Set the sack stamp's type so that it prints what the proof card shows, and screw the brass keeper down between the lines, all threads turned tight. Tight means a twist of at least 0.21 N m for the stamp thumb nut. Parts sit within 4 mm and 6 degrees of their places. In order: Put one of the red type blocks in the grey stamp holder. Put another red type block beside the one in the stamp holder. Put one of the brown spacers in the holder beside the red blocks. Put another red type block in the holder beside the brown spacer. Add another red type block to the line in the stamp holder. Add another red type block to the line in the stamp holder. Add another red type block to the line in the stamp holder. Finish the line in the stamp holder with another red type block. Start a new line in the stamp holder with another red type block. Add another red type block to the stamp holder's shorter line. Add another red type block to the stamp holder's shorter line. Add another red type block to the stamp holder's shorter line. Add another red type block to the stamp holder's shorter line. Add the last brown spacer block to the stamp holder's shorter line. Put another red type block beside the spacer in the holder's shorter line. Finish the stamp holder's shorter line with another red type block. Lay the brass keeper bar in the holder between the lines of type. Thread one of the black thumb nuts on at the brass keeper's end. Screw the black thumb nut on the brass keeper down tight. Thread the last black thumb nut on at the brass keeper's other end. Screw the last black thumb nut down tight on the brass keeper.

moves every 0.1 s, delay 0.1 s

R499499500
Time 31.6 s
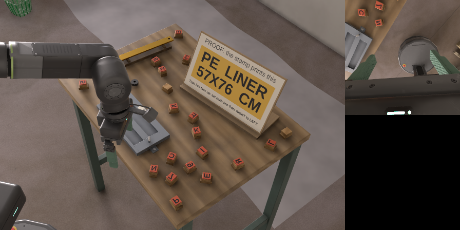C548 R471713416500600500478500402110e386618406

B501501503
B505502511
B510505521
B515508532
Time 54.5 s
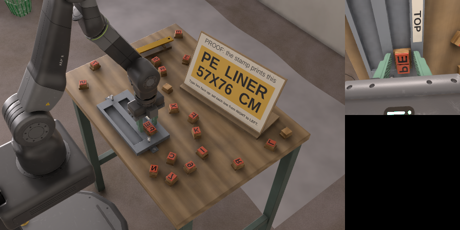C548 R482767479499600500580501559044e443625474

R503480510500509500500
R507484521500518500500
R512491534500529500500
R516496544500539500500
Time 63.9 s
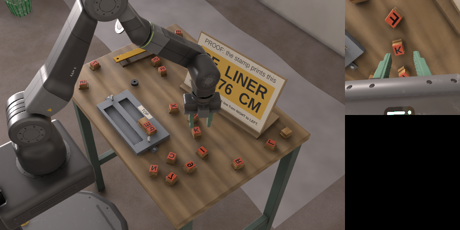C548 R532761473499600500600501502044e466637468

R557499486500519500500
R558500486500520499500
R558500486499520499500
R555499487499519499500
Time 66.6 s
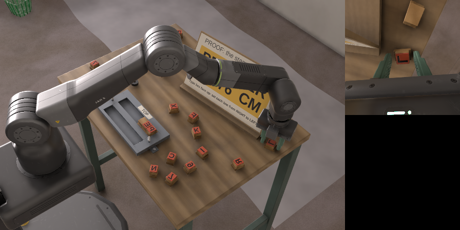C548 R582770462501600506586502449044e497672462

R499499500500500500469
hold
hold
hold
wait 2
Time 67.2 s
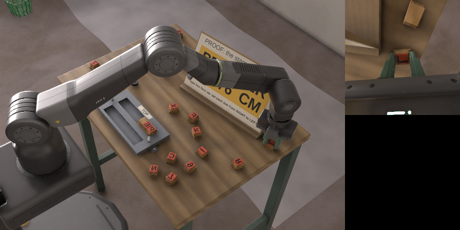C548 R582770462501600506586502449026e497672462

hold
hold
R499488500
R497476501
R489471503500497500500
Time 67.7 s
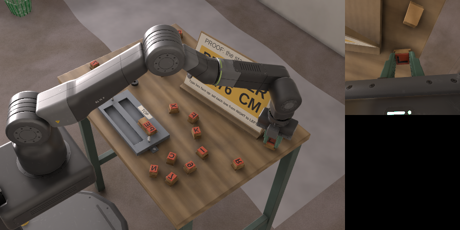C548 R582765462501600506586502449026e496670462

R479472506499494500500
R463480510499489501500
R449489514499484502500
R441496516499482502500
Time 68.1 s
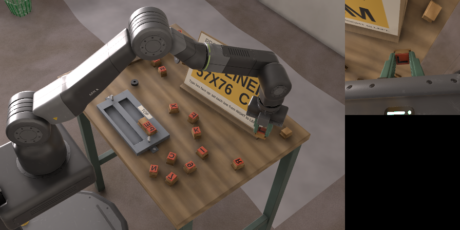C548 R567757466500600505593502464026e485654464

R437498517499481502500
R436499517499481502500
R436499518499481502500
R436499518499480503500
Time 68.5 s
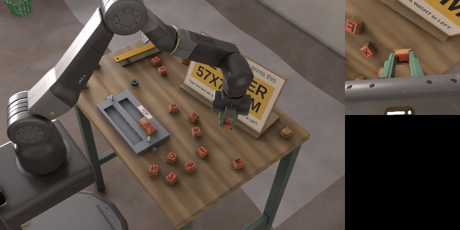C548 R539757474496600503600504493026e470639468

R437499517500480503500
R437499517500481503500
R437499517500481503500
R437499518500481503500
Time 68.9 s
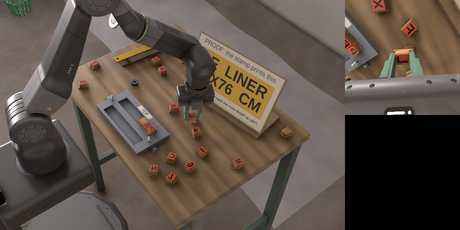C548 R511757481492600500597508523026e454630471

R437499517501481503500
R440499516501481503500
R444500515501483502500
R454502513501486502500
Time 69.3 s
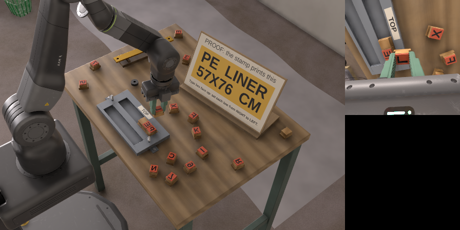C548 R484757488489599498586511550026e439623473

R465504510501489502500
R479507506501494502500
R490508502500497501500
R496505500
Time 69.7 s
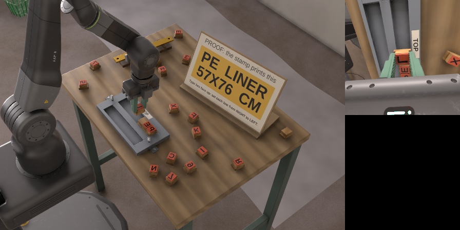C548 R474760490487599497580512559026e436623475

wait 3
R500500500
hold
R501501499
hold
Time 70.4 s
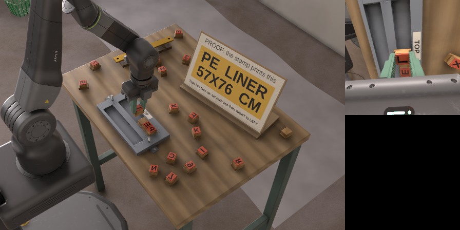C548 R474760491487599497579512559026e436623476

hold
hold
R499506500
R499513500
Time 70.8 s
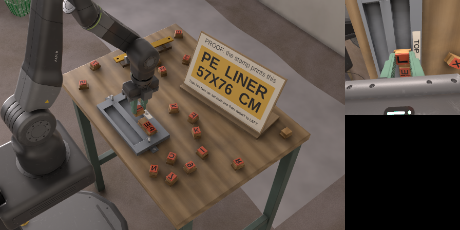C548 R474762490487599497579512559026e437623477

R500513498501500501500
R502510496
R503507497500500500500
R502504500500500499500
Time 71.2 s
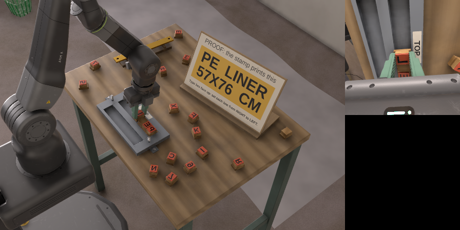C548 R475767490486599498579513559026e442626479

R499505500504500494500
R499507499507500490500
R499504499505500493500
hold
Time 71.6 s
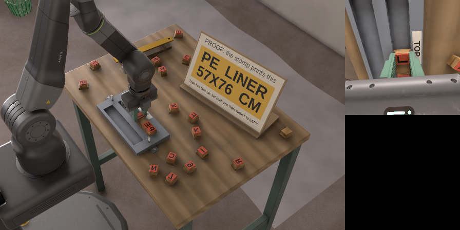C548 R475769489496600504580501560026e441625478

hold
R500501500500500500518
hold
hold
hold
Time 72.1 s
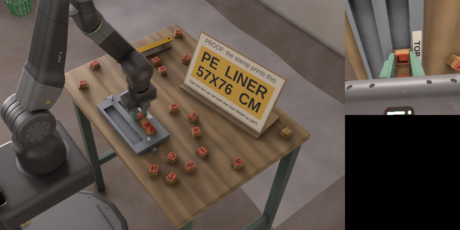C548 R475769489496600504580501560044e441626479

R499497499
R499489499500501500500
R502482498500502500500
R509481492500508500500
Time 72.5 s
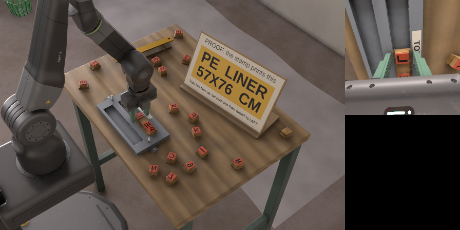C548 R475766489496600504581501559044e438623475

R518485486499516500500
R530491479498525500500
R540496472498532501500
R547499466498538501500
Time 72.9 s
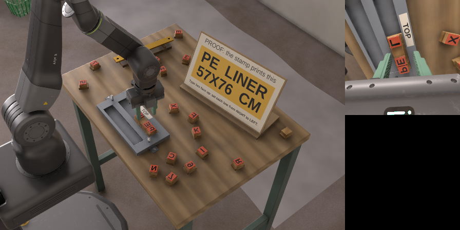C548 R485760482497600504595502533044e442623469

R550500464497542500500
R550500464497542499500
R548500465497540499500
R543500469498536499500
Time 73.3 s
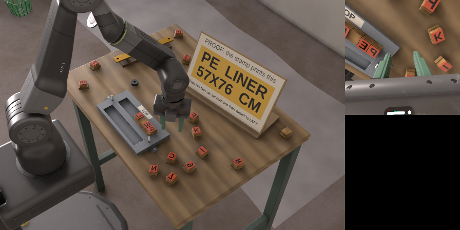C548 R508760467498600502596502471044e455628463

R537500474498532499500
R529501479498525499500
R522503483499519499500
R514505490500512499500
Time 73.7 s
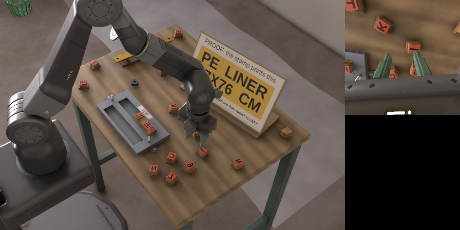C548 R523761456499600500574501432044e464633459

R507506495500506500500
hold
hold
R498499500500500499500
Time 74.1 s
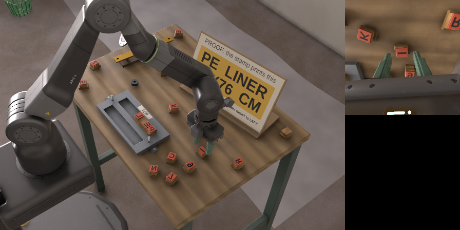C548 R527763454499600500567501426044e466635459

hold
hold
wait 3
R498498501
hold
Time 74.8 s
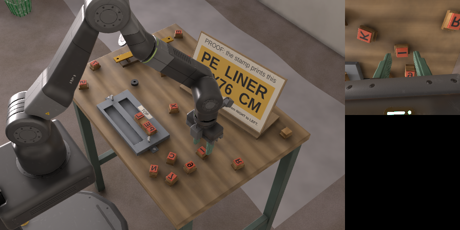C548 R526763454500600500567500426044e466635459

hold
hold
R499505500500501500500
R499511500
R500514500500501500500
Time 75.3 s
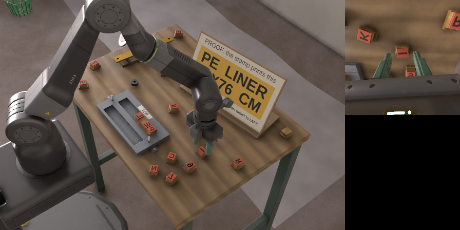C548 R526765454500600500567501425044e467636459

R500513501
R499509501
R498506500
hold
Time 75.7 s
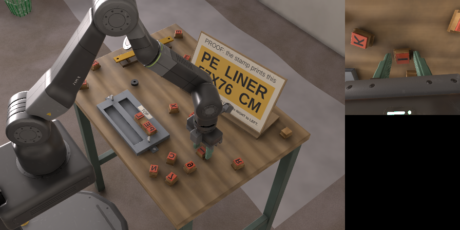C548 R527770454500600500566501425044e470638460

hold
R500499500500500500469
hold
R499499500
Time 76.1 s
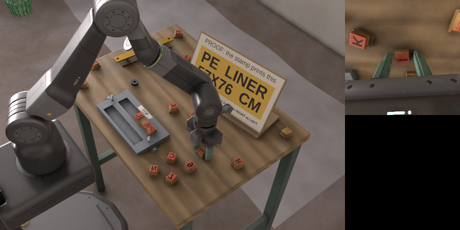C548 R527770454499600500566501425044e470639460

hold
hold
hold
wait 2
R498489500
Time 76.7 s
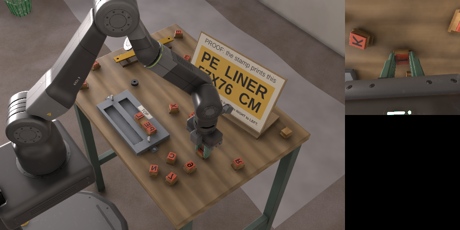C548 R527770454499600500566501425026e470639460

R498478501
R494473504499497500500
R488473509499492500500
R477479517500483501500
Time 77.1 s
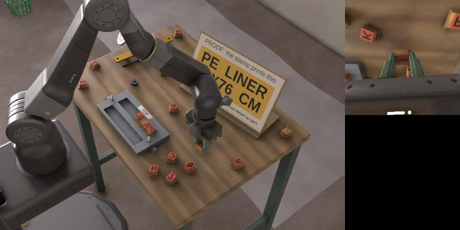C548 R524760456500600500570500429026e462632460

R467488524499475502500
R459495530499469503500
R453498535499465503500
R450499537500463503500
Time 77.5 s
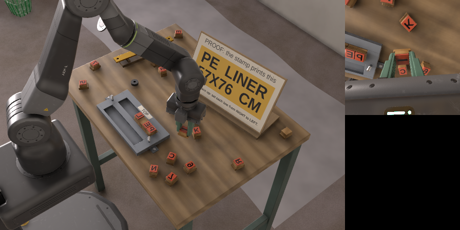C548 R507757469497600497595502468026e450626466

R450499537501462504500
R451499536501463504500
R453500534501465504500
R457500531501468504500
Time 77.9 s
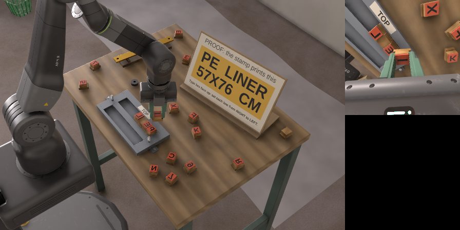C548 R485757484494600494597507524026e438622472

R463500527501472504500
R471502522501478504500
R478505516501484503500
R487507510501491502500
